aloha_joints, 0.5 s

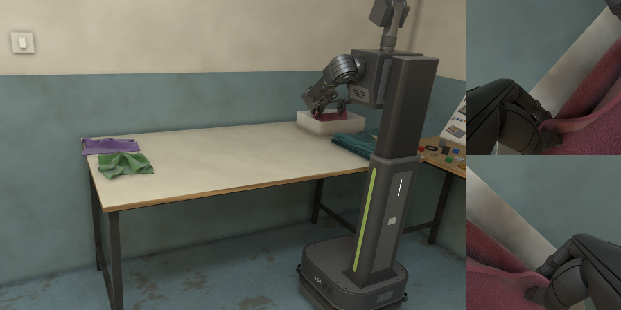R joints 20 35 -20 93 23 -55 22, 596 -293 87, 19 0 -98, 98 0 19, 6, tips 16 23 105, 19 40 105, 6 42 107, -11 39 103, -23 40 92. L joints 51 -5 -71 63 4 -63 61, 596 -123 85, 18 0 -98, -97 17 -18, 5, tips 16 -23 105, 19 -41 105, 2 -40 106, -11 -39 102, -23 -39 92. Torso joints 768. Base. Camera -1194 1364 658, 83 -43 -36, -44 -90 6
[0.892, -0.095, -1.233, 1.095, 0.076, -1.107, 1.072, 0.06, 0.016, -0.023, 0.105, 0.019, -0.041, 0.105, 0.002, -0.040, 0.106, -0.011, -0.039, 0.102, -0.023, -0.039, 0.092, 0.351, 0.613, -0.352, 1.619, 0.402, -0.954, 0.386, 0.07, 0.016, 0.023, 0.105, 0.019, 0.040, 0.105, 0.006, 0.042, 0.107, -0.011, 0.039, 0.103, -0.023, 0.040, 0.092, 0.768, 0.000, 0.000, 0.000]

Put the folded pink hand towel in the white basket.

[0.983, -0.174, -1.352, 0.828, 0.216, -0.972, 1.130, 0.00, 0.016, -0.050, 0.095, 0.016, -0.027, 0.098, 0.005, -0.031, 0.101, -0.010, -0.038, 0.103, -0.023, -0.039, 0.092, 0.430, 0.557, -0.397, 1.443, 0.414, -0.903, 0.331, 0.00, 0.016, 0.052, 0.094, 0.016, 0.026, 0.098, 0.004, 0.032, 0.102, -0.011, 0.039, 0.102, -0.023, 0.040, 0.092, 0.769, 0.000, 0.000, 0.000]
